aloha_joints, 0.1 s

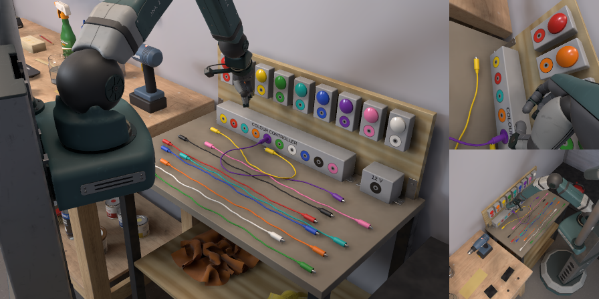R joints -37 52 93 4 -27, 555 368 1001, 14 -24 -96, 51 85 -14, 7, tips 17 31 107, 18 63 108, 7 44 74. Torso joints 824. Base. Camera -62 -852 1656, 35 79 -51, 91 -41 -1
[-0.643, 0.905, 1.619, 0.067, -0.479, 0.07, 0.017, 0.031, 0.107, 0.018, 0.063, 0.108, 0.007, 0.044, 0.074, 0.824, 0.000, 0.000, 0.000]

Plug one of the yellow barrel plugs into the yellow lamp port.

[-0.623, 0.901, 1.644, 0.061, -0.225, 0.07, 0.017, 0.031, 0.107, 0.018, 0.063, 0.108, 0.007, 0.044, 0.073, 0.824, 0.000, 0.000, 0.000]
